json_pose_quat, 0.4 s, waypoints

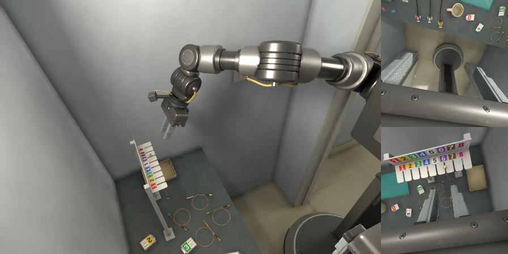R 705 -434 478, 50 1 -87, 1 -100 0, 24. L 556 193 671, 0 0 -100, 0 -100 0, 110. Base. Camera 784 184 1145, -18 -66 -73, -92 38 -12
{"right": {"position": [0.705, -0.434, 0.478], "rotation": [0.003, -0.966, -0.004, -0.257], "gripper": 0.024}, "left": {"position": [0.556, 0.193, 0.671], "rotation": [0.000, 1.000, 0.000, 0.000], "gripper": 0.110}, "base": [0.000, 0.000, 0.000]}

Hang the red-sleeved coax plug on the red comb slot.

{"right": {"position": [0.778, -0.439, 0.398], "rotation": [-0.003, -0.966, 0.007, -0.259]}, "left": {"position": [0.556, 0.192, 0.671]}}
